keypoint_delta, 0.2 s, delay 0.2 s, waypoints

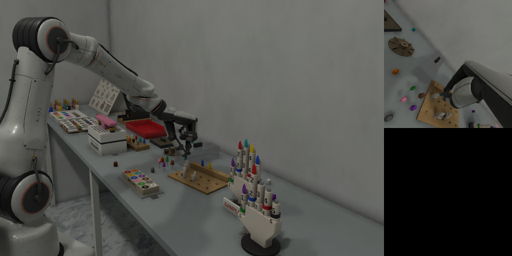R -17 414 1200, 25 96 -11, 78 -14 61, 0, tips 21 57 176, 23 77 178, 9 64 89, -15 60 80, -31 60 72. Base. Camera 508, 0 26 97, 100 -2 0

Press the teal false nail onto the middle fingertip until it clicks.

R500508500496500496504499502t501507498i501493497m500500500r500500500l501500500 B500500500
